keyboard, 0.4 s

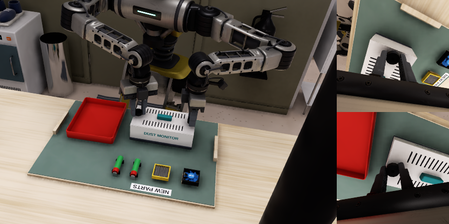R -45 677 857, 0 100 0, 93 0 37, 25. L 135 675 829, 0 100 0, 2 0 -100, 27. Camera 1614, 5 62 79, 100 -8 0

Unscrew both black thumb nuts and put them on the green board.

R> a1 r1 q2 x11 L> r2 q1 x13
